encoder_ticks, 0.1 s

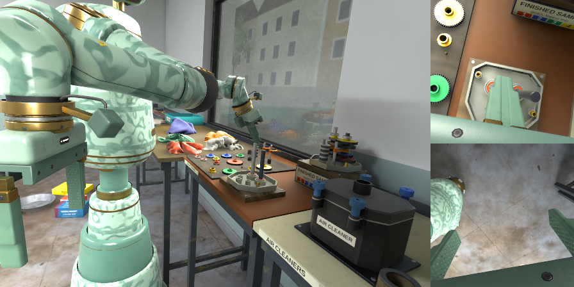R joints 70 14 97 117 68 123 6, 138 -580 166, 0 0 -100, 0 -100 0, 110. L joints 73 3 -83 82 79 -119 -43, 522 -5 174, 48 19 -86, 37 -93 1, 0. Torso joints 443. Base. Camera 322 -858 338, 5 98 -21, 100 -4 6
2845,2212,3151,3383,2817,3449,2114,110,2876,2086,1101,2982,2945,696,1555,0,443,0,0,2048

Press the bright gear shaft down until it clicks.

2847,2209,3146,3382,2813,3450,2118,110,2866,2086,1099,2966,2943,714,1537,0,441,0,0,2048
